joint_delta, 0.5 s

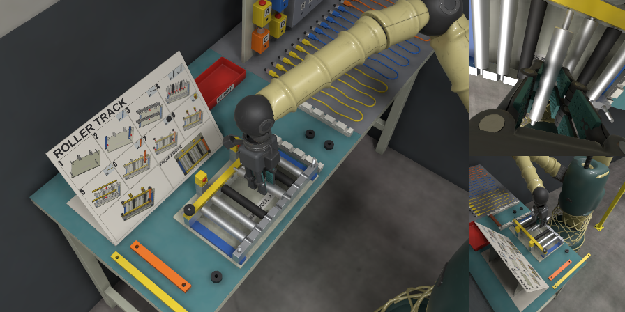R joints 130 21 63 96 -46 -81 71, 677 36 108, -12 2 -99, -17 -99 0, 22. Torso joints 404. Base. Camera 424 652 1151, 27 -51 -82, -88 -47 0

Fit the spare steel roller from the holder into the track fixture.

R474499488511496526510490 B500500500
